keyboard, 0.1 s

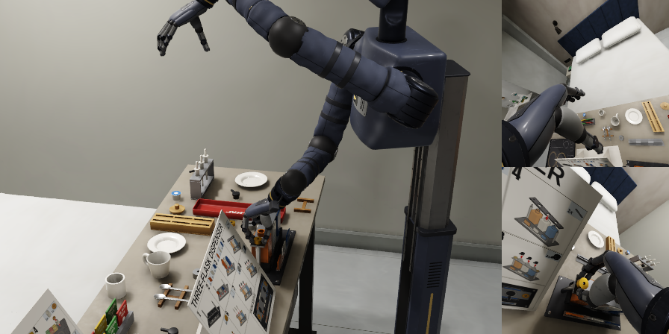R -2 1041 1621, 0 100 -1, -92 0 38, 21, tips 13 27 124, 24 62 124, 6 64 125, -10 41 58, -22 40 53. L -189 506 1741, 0 100 0, 99 0 13, 96, tips 15 12 123, 21 -106 124, 4 -106 125, -13 -107 122, -28 -104 102. Base. Camera 1183, -1 45 89, 100 2 0

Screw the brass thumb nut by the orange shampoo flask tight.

R> q8 z7 thumb 1 -2 0 index 0 3 1 middle 0 3 1 ring 0 0 2 little 1 0 2
